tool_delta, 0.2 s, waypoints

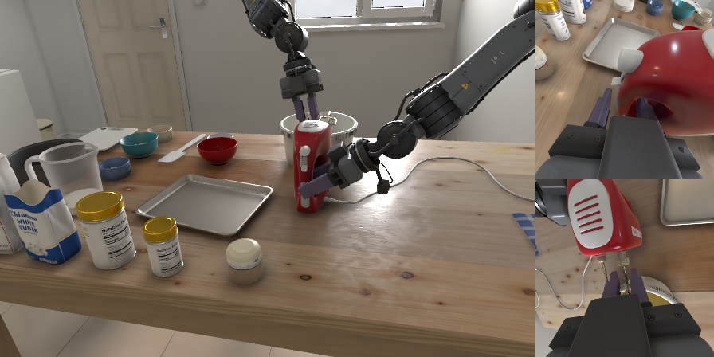R 90 297 890, 18 93 -31, -93 26 25, 22. L 70 379 719, -80 55 22, 26 0 97, 46. Base. Camera 454, -2 45 89, 100 5 0

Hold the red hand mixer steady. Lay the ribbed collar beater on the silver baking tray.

R499501503500500500478 L500499504500500500460 B500500500
